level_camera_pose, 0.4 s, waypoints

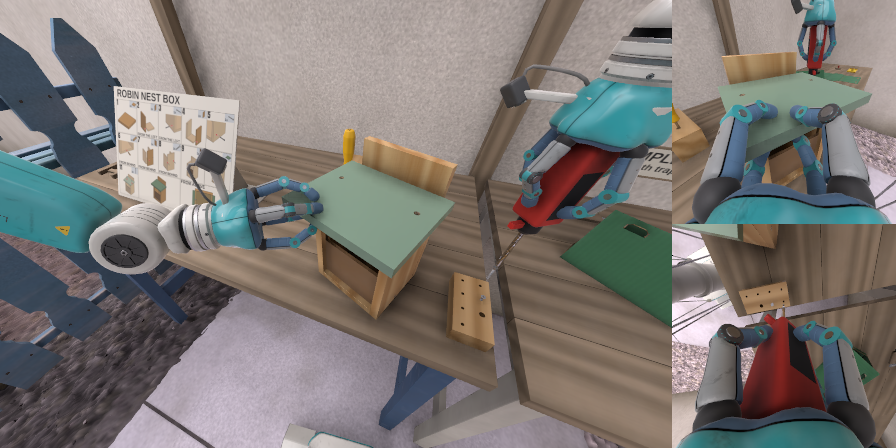R 268 164 234, -1 100 0, 98 1 19, 34, tips 0 -25 122, 22 0 122, 0 23 122, -26 0 122. L -32 198 249, 97 1 26, 19 -70 -69, 18, tips 0 18 122, 19 0 122, 0 -13 122, -13 0 122. Base. Head 12 42. Camera 1244, 0 67 74, 100 0 0
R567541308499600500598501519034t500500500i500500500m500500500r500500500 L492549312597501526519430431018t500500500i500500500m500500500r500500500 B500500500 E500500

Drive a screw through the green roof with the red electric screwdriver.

R558503308499600500598501519019t501539469i453500447m503453450r549500452 L492549312597501526519430431002t500470479i455498437m501545445r542497441
